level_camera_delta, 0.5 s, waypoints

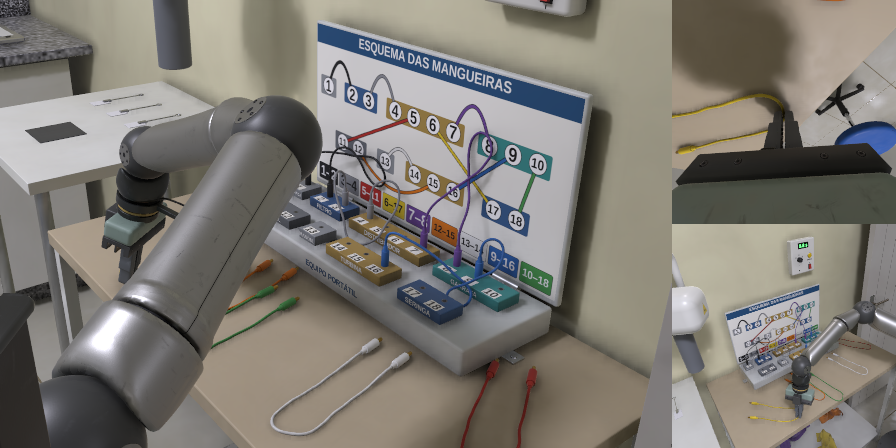R -327 619 1092, -25 97 8, -30 1 -95, 3. Base. Camera 639, 0 43 90, 100 -1 0

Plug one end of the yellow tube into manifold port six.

R500501500500500500516 B500500500
